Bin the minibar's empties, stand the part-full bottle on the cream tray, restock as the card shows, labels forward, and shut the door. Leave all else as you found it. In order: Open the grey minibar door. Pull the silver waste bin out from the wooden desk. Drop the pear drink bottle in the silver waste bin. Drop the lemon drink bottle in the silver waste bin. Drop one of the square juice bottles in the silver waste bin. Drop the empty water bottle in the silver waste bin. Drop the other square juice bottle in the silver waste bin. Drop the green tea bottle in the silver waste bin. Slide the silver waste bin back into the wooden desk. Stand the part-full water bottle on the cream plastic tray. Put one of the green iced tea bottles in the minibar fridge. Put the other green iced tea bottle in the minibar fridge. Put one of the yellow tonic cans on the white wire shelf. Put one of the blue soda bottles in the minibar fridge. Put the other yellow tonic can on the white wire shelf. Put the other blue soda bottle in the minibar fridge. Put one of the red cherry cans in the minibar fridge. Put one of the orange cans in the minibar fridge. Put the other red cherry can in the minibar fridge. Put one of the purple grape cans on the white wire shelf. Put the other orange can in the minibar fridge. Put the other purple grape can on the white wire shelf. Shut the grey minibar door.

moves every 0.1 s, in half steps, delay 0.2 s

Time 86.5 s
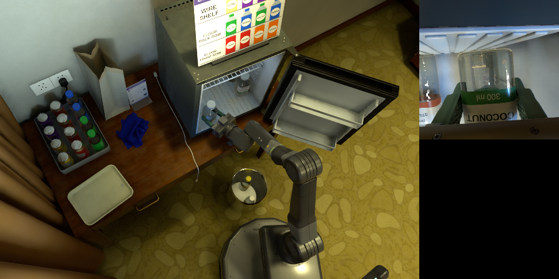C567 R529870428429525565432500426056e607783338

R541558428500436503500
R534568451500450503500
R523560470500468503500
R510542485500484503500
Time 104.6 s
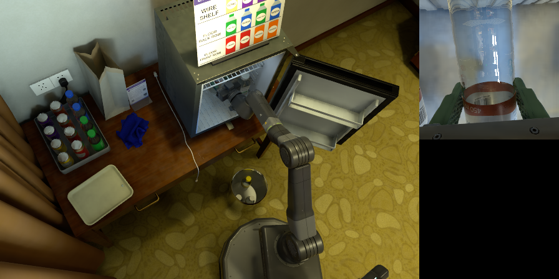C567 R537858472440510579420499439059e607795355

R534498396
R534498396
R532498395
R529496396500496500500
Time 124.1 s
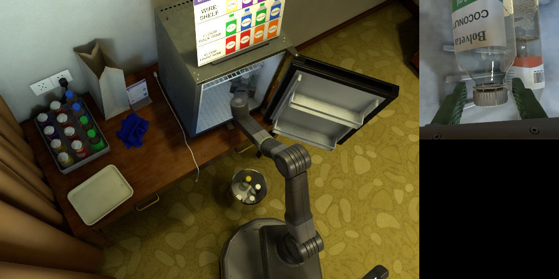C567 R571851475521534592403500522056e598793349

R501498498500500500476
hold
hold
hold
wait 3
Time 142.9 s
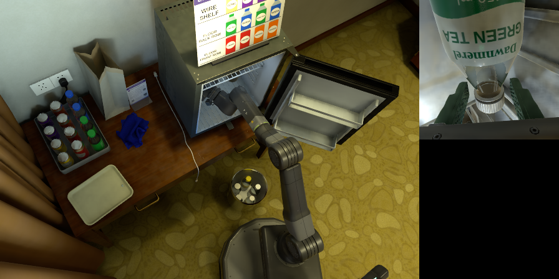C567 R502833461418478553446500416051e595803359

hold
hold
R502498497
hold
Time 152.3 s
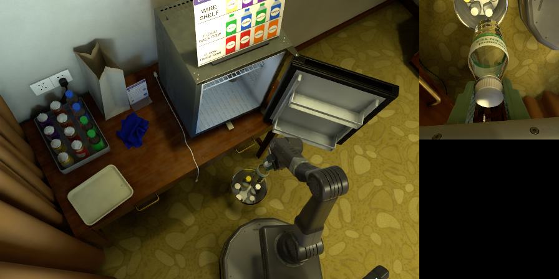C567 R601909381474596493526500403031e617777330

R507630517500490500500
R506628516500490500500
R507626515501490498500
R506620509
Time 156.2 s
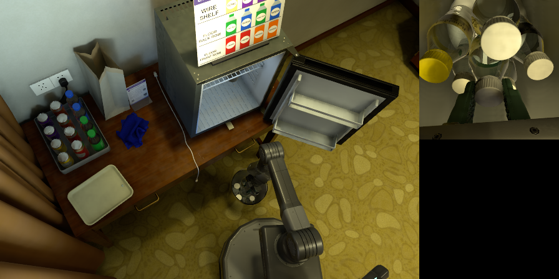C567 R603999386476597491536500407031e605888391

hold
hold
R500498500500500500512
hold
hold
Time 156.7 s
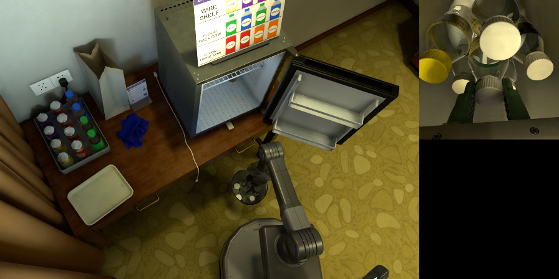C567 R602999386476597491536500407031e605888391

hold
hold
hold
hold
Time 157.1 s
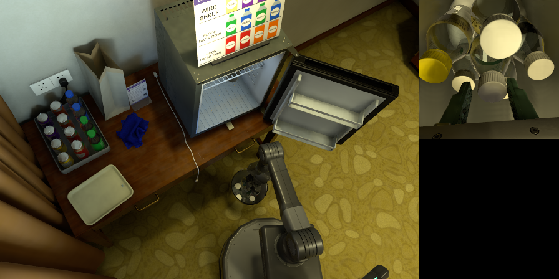C567 R602999386476597491536500407043e605888391

hold
hold
R506476502
R509448504
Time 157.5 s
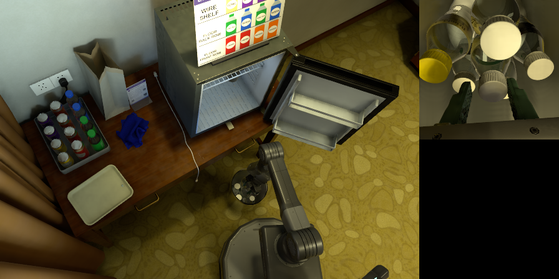C567 R602999386476597491536500407043e605888391

R507424505
R503412500
R498394499
R496382499
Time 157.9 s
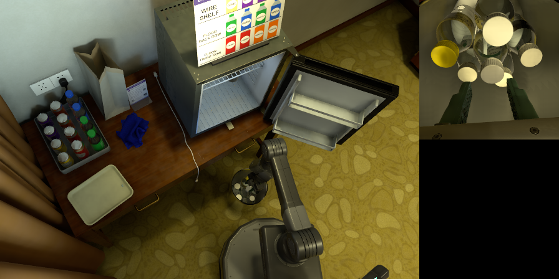C567 R604999387476597491536500407043e606873392

R497376505502500494500
R499382512504500488500
R503406527506502477500
R507432539509502470500
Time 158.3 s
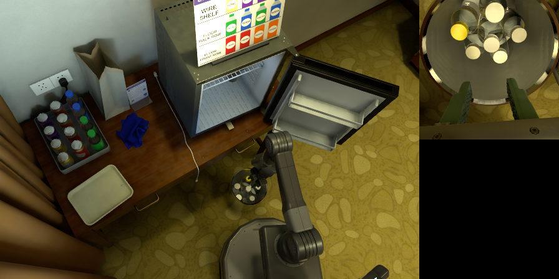C567 R603998388480598493536500407043e603847388

R506448541512502469500
R505458538511502474500
R506468526509502477500
R507476517509502480500
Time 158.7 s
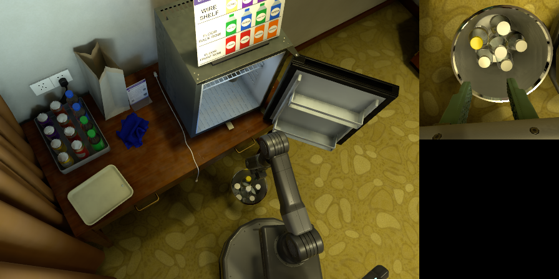C567 R605985396501600500534499406043e593836381

R509480511509500480500
R509480509509500477500
R512486496509498477500
R518494481511496478500
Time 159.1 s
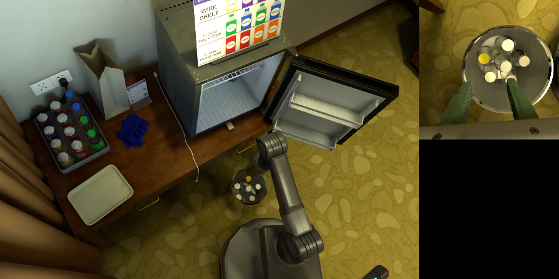C567 R607980399517598505534499406043e591833379

R522504462509496480500
R523514446508494481500
R527528426508492486500
R529540410506490492500
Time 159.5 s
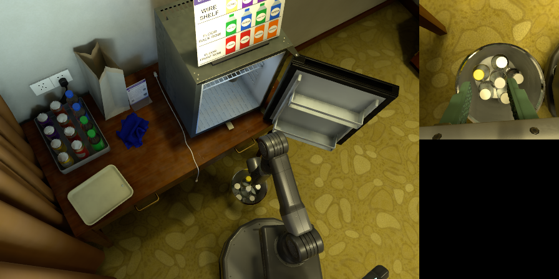C567 R611981391533594512537499407043e593836380

R528550400505490493500
R530560399505490493500
R522576420503492495500
R512592452501494498500
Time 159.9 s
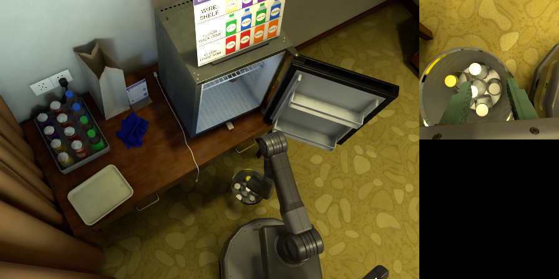C567 R617992371538591519544500410043e596852387

R505584479
R502564494500500500500
R500536500
R500514500
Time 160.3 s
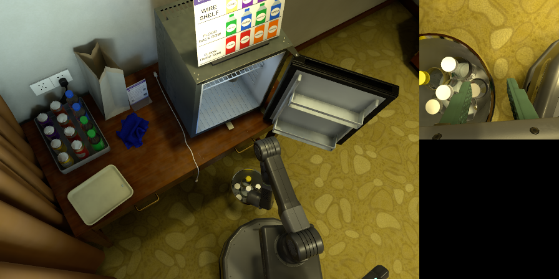C567 R619999364539590520546500411043e596873389

hold
R500498500
hold
R503516500
R506542499
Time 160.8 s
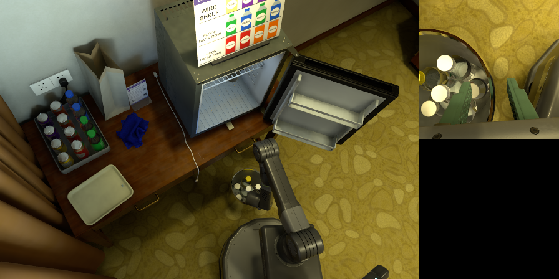C567 R619999364539590520546500411043e596875389

R507556500
R504556501
R500552500
R498546499
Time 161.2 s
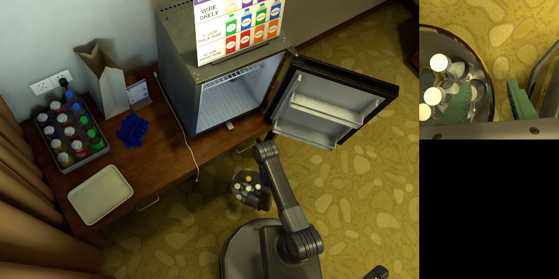C567 R620999364539590520546500411043e597886389

R501528498
R501510498
hold
hold
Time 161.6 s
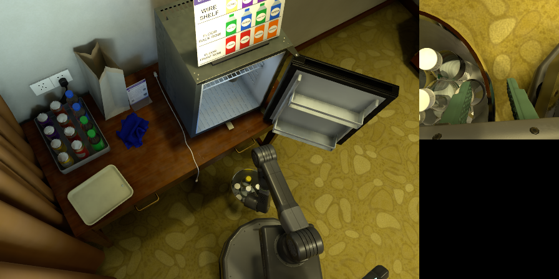C567 R620999364539590520546500411043e598892388

R500498500500500500460
R500498500500500500460
R500498500500500500460
R500500500500500500467
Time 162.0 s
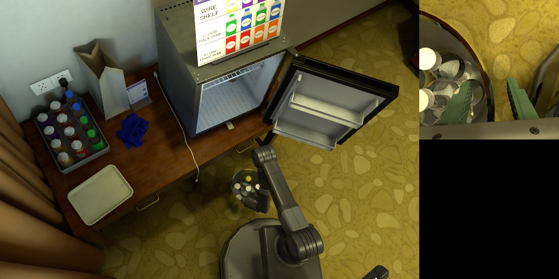C567 R620999364539590520546500411033e597892388

hold
R504500498
hold
hold
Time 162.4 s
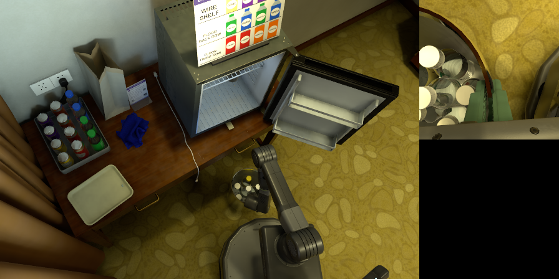C567 R619999364537590523548502412006e598892389

hold
hold
R506490499
R505478503
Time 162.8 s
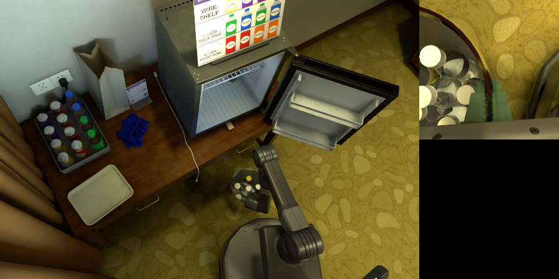C567 R619999365537590523548503412006e599893389

R499478519
R492484539
R489490558
R486494566
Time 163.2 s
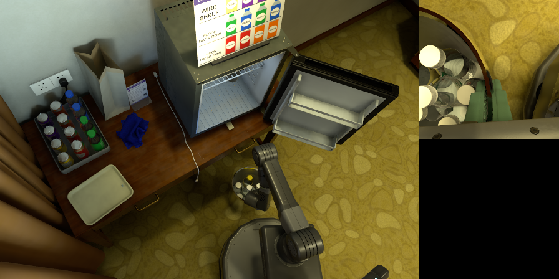C567 R619999368539590518546497411006e597887389

R486492566
R486492566
R487492567
R485494567
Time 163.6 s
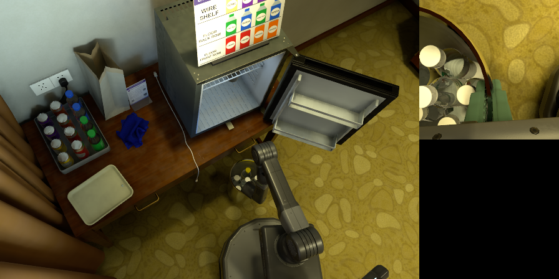C567 R617999382540590517546497411006e595883389

R485494567
R485494567
R486494568
R485494567
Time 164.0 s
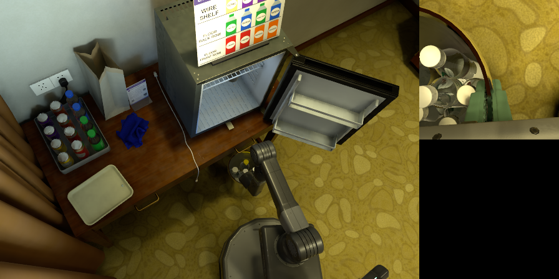C567 R614999396540590517546497411006e593881388

R485494567
R485494567
R483494569
R483494569
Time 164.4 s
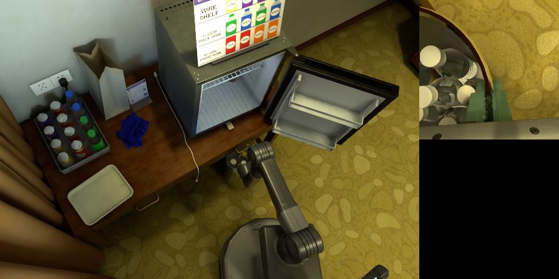C567 R612999409540590517546497411006e591882387

R486494568
R488496562
R489502546
R493508527
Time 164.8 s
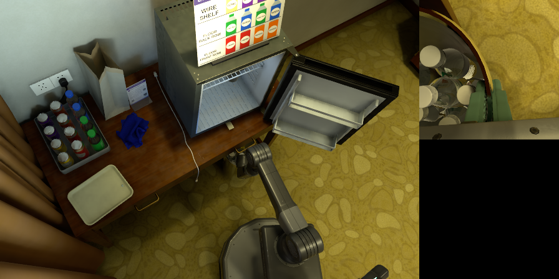C567 R609999422540590517546497411006e589885386

R496512512
R499514502
R501510498
hold
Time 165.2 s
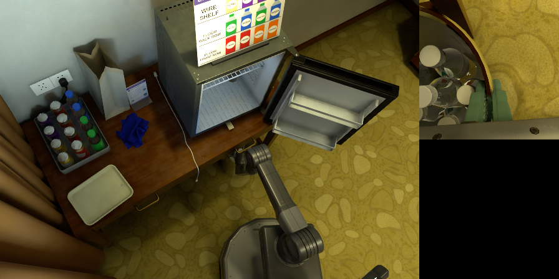C567 R608999427538590521546502411006e590888386

hold
R500494500500500500500
hold
hold
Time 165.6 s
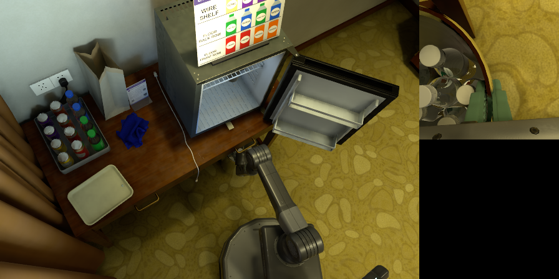C567 R608999427538590522546502411006e590888386

R500496497
R500494500
hold
hold
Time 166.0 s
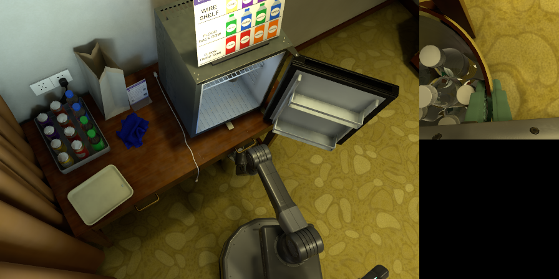C567 R608999427538590522546502411006e590888386

hold
hold
hold
hold
hold
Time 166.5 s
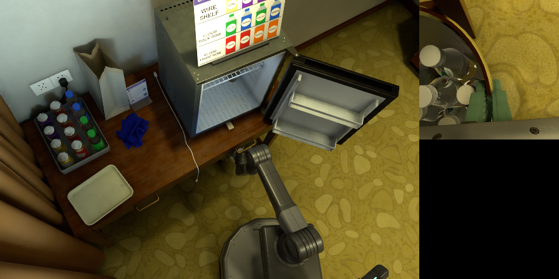C567 R608999427538590522546502411006e590888386

hold
R500498500500500500540
R500498500500500500540
R500498500500500500540
R501498498500500500540
R501498498500500500526
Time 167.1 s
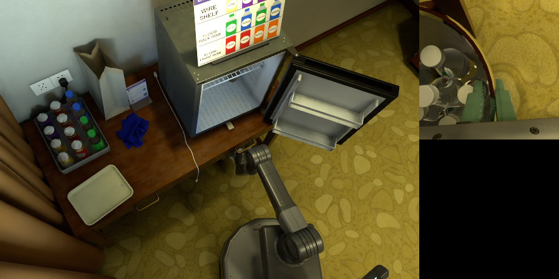C567 R608999427538590521546502411033e590888386

hold
hold
hold
hold
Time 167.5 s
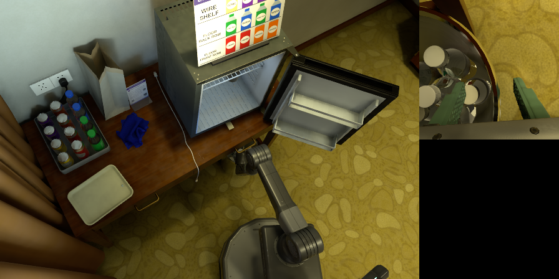C567 R608999427538590521546502411059e590888386

hold
hold
R495486489495500497500
R494468481493502495500
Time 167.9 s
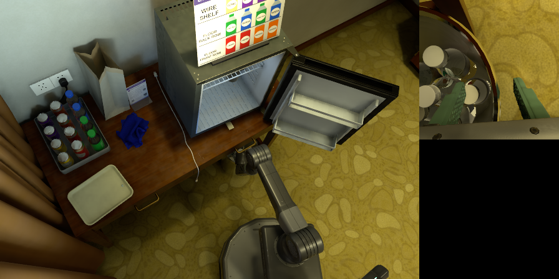C567 R608999427538590521546502411059e590888386

R496444488
R506426495499502502500
R515412482496512509500
R520406461491526520500
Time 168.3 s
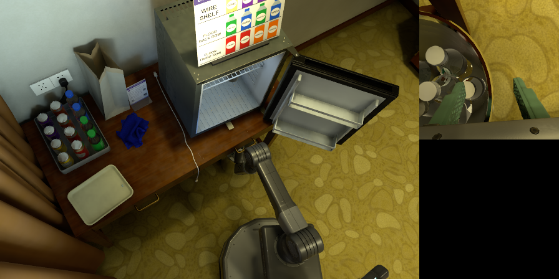C567 R608999425539590518545498411059e588877386

R524404438488538531500
R524408424488544538500
R521416424492542539500
R517422434495540535500
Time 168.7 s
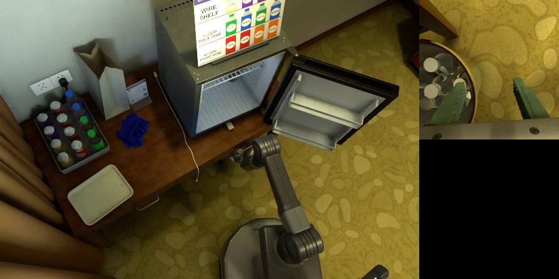C567 R612997413522597504522499402059e594851386

R515426440496538534500
R513426446499538533500
R514422449502538536500
R512416452504540537500
